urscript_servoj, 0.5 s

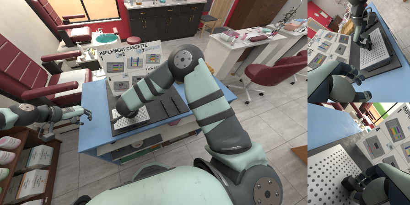R joints 121 -6 57 109 58 17 18, 464 38 62, 1 0 -100, 100 8 1, 10, tips 11 28 104, 19 50 105, 1 50 104, -8 37 47. L joints 164 42 -1 124 5 -21 -77, 425 241 143, 0 0 -100, -58 82 0, 22, tips 12 -22 105, 20 -57 105, 6 -57 106, -8 -34 55. Torso joints 750. Base. Camera 126 -17 594, 57 -16 -81, -26 -96 0
servoj([2.1194, -0.1032, 0.9912, 1.8972, 1.0072, 0.2933, 0.3131]) # right
rq_move(224) # right
set_thumb([0.011, 0.028, 0.104]) # right
set_index([0.019, 0.050, 0.105]) # right
set_middle([0.001, 0.050, 0.104]) # right
set_ring([-0.008, 0.037, 0.047]) # right
servoj([2.8537, 0.7388, -0.0241, 2.1719, 0.0788, -0.3657, -1.3464]) # left
rq_move(185) # left
set_thumb([0.012, -0.022, 0.105]) # left
set_index([0.020, -0.057, 0.105]) # left
set_middle([0.006, -0.057, 0.106]) # left
set_ring([-0.008, -0.034, 0.055]) # left
set_torso([0.750])
set_base([0.000, 0.000, 0.0000])

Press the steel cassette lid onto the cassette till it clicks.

servoj([2.1135, -0.1062, 0.9867, 1.8935, 1.0053, 0.2968, 0.3140]) # right
rq_move(255) # right
set_thumb([0.017, 0.060, 0.088]) # right
set_index([0.017, 0.036, 0.099]) # right
set_middle([0.004, 0.036, 0.097]) # right
servoj([2.8509, 0.7393, -0.0237, 2.1723, 0.0781, -0.3636, -1.3475]) # left
rq_move(184) # left
set_ring([-0.008, -0.034, 0.054]) # left
set_base([0.000, 0.000, 0.0001])
